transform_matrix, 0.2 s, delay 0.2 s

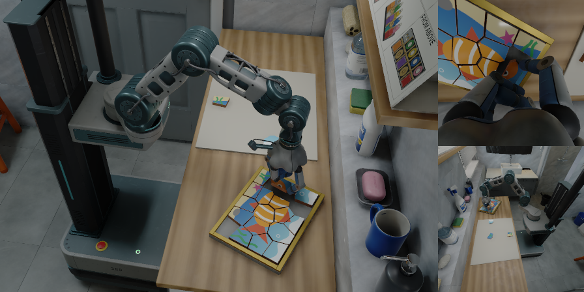R 593 -206 62, 0 1 -100, 69 73 1, 0, tips 0 22 127, 35 0 159, 0 -18 94, -35 0 159. Base. Camera 537 -1071 1047, -11 70 -71, 99 17 2
matrix: -0.726 0.688 -0.001 0.593 0.688 0.726 0.008 -0.206 0.006 0.006 -1.000 0.062; gripper: 0.000; thumb: 0.000 0.022 0.127; index: 0.035 0.000 0.159; middle: 0.000 -0.018 0.094; ring: -0.035 0.000 0.159
base: 0.000 0.000 0.000

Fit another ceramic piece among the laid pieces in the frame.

matrix: -0.765 0.644 0.004 0.605 0.644 0.765 0.007 -0.227 0.001 0.008 -1.000 0.058; thumb: 0.000 0.028 0.121; index: 0.023 0.000 0.155; middle: 0.000 -0.023 0.093; ring: -0.021 0.000 0.154
